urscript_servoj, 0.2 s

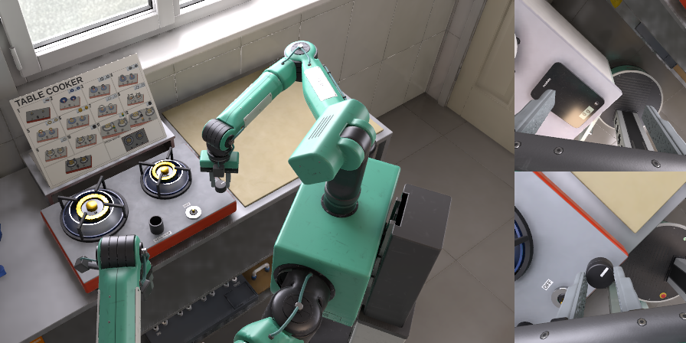R joints 91 55 -99 129 -95 84 -36, 440 -224 142, 0 -1 -100, -94 -33 1, 34. L joints 100 70 -76 130 -72 105 -117, 406 311 322, 0 0 -100, 0 -100 0, 110. Torso joints 615. Base. Camera -18 764 1428, 22 -63 -75, -93 -36 3
servoj([1.5886, 0.9682, -1.7276, 2.2459, -1.6557, 1.4630, -0.6223]) # right
rq_move(177) # right
servoj([1.7512, 1.2141, -1.3339, 2.2642, -1.2569, 1.8382, -2.0420]) # left
rq_move(0) # left
set_torso([0.615])
set_base([0.000, 0.000, 0.0000])

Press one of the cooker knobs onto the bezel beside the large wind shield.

servoj([1.5928, 0.8547, -1.7046, 2.1771, -1.6373, 1.4716, -0.7448]) # right
rq_move(254) # right
servoj([1.7508, 1.2151, -1.3338, 2.2644, -1.2565, 1.8375, -2.0427]) # left
set_base([0.000, 0.000, -0.0004])
